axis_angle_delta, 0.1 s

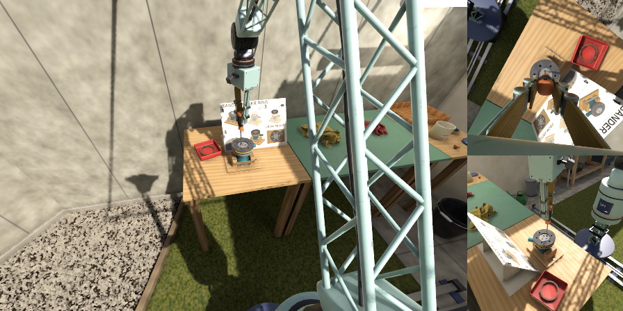R 828 9 314, 0 0 -100, 90 43 0, 31. Base. Camera 62 194 778, 73 -14 -67, -19 -98 0

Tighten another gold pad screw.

position: 0.0 0.1 -0.6; rotation: 0.07 0.03 -1.00 0.1; gripper: 0.1
base: 0.0 0.0 0.0
